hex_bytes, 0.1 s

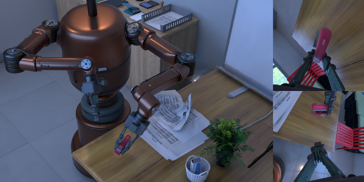R -215 1176 1374, 15 82 -55, -28 -50 -82, 0. L -92 1212 1200, -51 85 -14, 81 41 -42, 28. Camera 1296, -1 59 80, 100 2 0

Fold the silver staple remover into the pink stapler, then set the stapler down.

800800800800800800FFF7E083180B7318547FBFF3
